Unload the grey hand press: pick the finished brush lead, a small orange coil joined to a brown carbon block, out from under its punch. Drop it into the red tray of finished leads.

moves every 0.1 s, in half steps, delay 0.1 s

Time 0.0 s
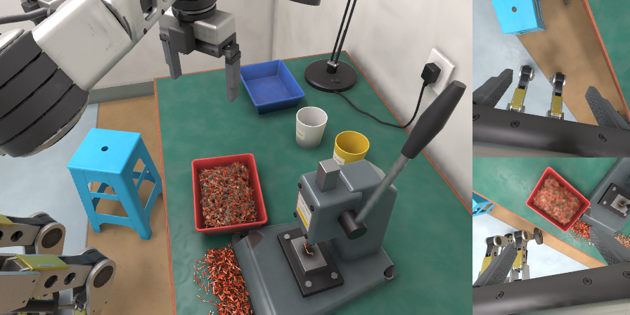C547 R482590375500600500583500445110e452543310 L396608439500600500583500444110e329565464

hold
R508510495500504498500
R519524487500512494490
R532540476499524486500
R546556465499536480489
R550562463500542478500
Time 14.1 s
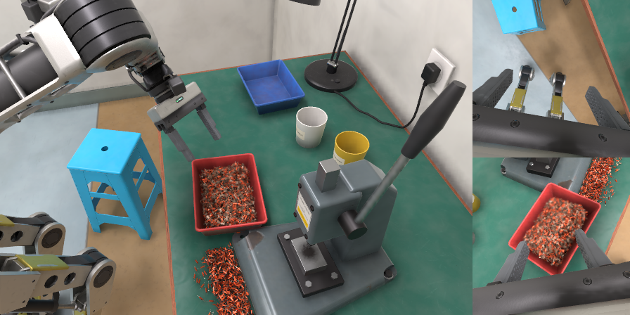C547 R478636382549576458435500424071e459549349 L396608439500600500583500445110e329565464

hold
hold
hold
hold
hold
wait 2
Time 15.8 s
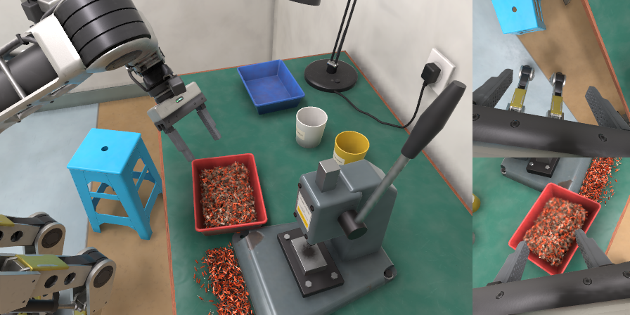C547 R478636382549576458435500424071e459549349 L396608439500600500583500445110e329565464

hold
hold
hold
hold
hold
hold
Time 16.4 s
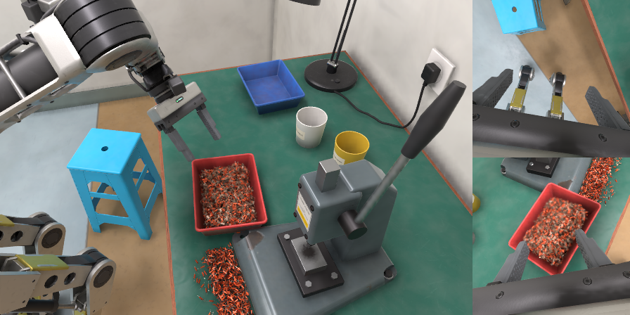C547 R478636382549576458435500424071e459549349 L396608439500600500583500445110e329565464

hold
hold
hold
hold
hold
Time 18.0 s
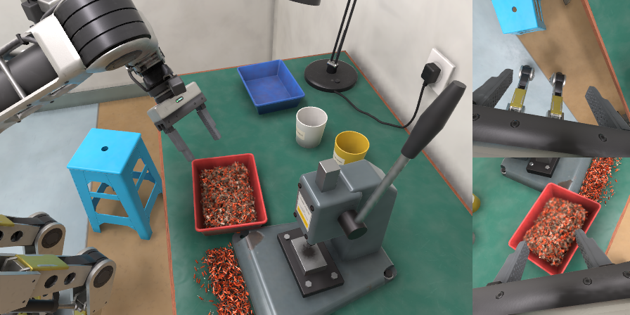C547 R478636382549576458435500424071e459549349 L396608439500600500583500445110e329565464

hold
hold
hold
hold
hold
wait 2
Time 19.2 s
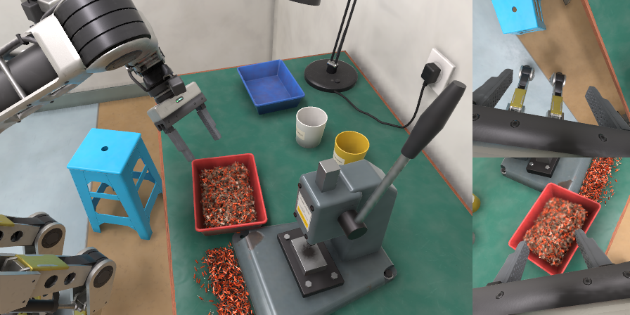C547 R478636382549576458435500424071e459549349 L396608439500600500583500445110e329565464

hold
hold
hold
hold
hold
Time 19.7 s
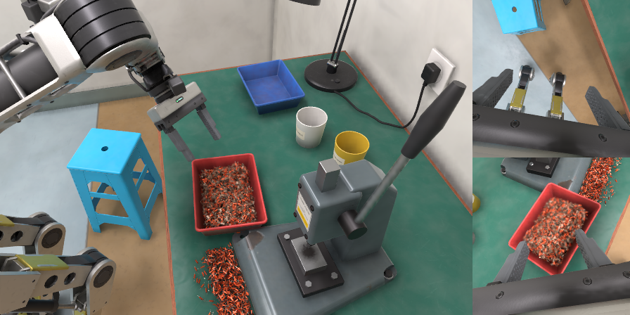C547 R478636382549576458435500424071e459549349 L396608439500600500583500445110e329565464

hold
hold
hold
hold
hold
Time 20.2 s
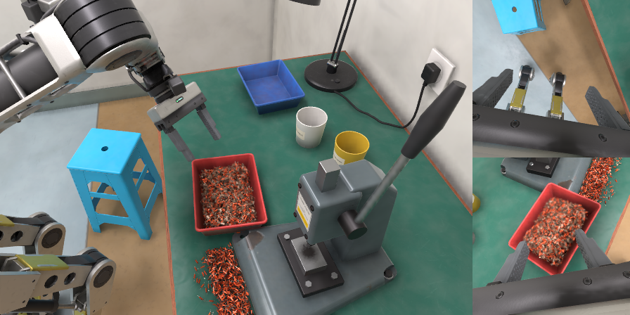C547 R478636382549576458435500424071e459549349 L396608439500600500583500445110e329565464

hold
hold
hold
hold
hold
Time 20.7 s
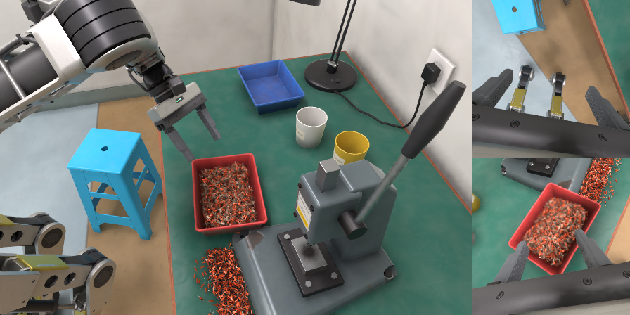C547 R478636382549576458435500424071e459549349 L396608439500600500583500445110e329565464

hold
hold
hold
hold
hold
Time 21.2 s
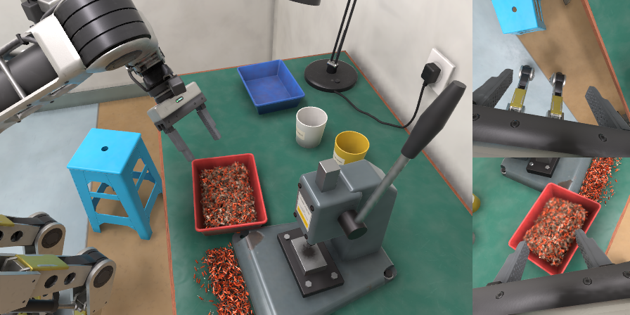C547 R478636382549576458435500424071e459549349 L396608439500600500583500445110e329565464

hold
hold
hold
hold
hold
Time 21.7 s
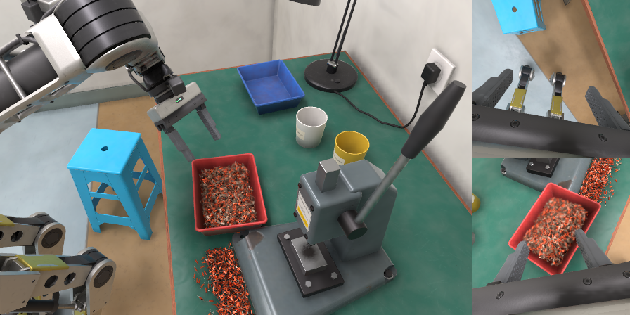C547 R478636382549576458435500424071e459549349 L396608439500600500583500445110e329565464

hold
hold
hold
hold
hold
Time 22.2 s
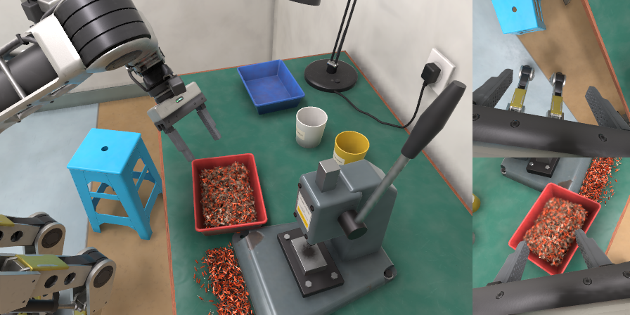C547 R478636382549576458435500424071e459549349 L396608439500600500583500445110e329565464

hold
hold
hold
hold
hold
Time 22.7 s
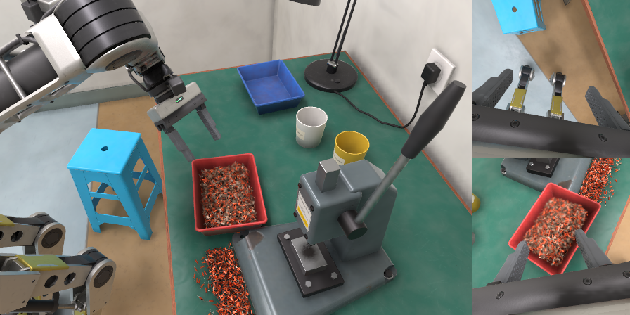C547 R478636382549576458435500424071e459549349 L396608439500600500583500445110e329565464

hold
hold
hold
hold
hold
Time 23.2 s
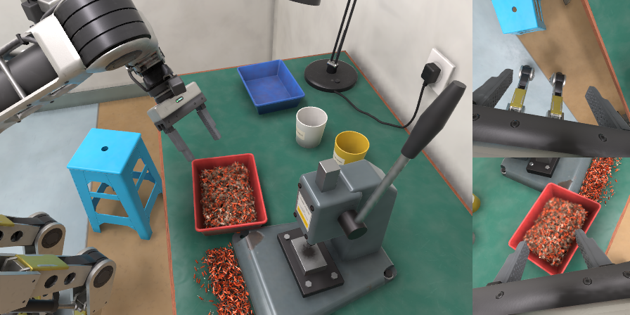C547 R478636382549576458435500424071e459549349 L396608439500600500583500445110e329565464

hold
hold
hold
hold
hold
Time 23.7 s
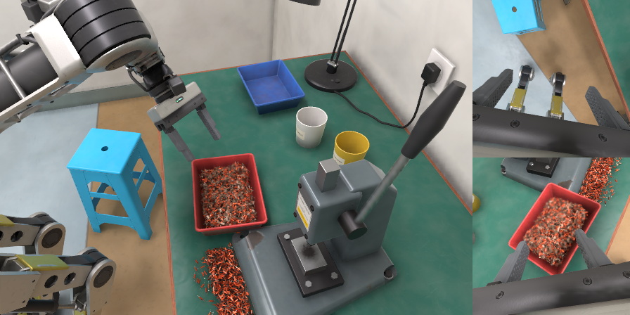C547 R478636382549576458435500424071e459549349 L396608439500600500583500445110e329565464

hold
hold
hold
hold
hold
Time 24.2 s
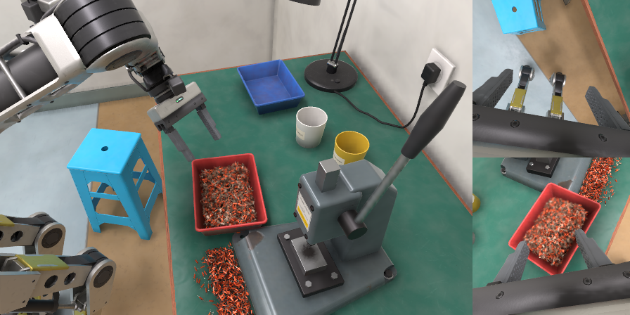C547 R478636382549576458435500424071e459549349 L396608439500600500583500445110e329565464

hold
hold
hold
hold
hold
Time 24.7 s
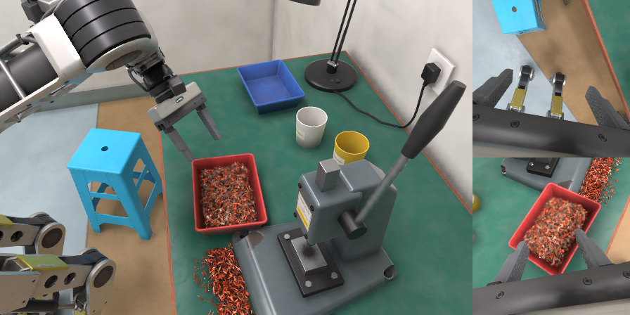C547 R478636382549576458435500424071e459549349 L396608439500600500583500445110e329565464

hold
hold
hold
hold
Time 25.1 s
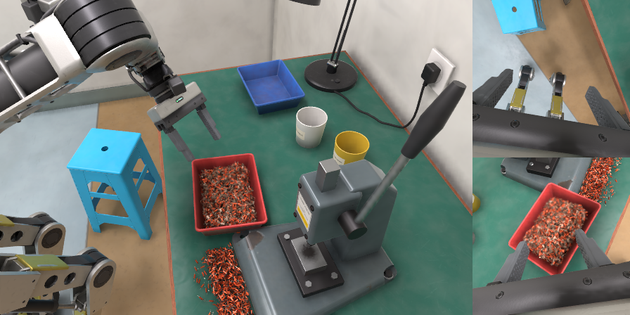C547 R478636382549576458435500424071e459549349 L396608439500600500583500445110e329565464

hold
hold
hold
hold
hold
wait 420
done
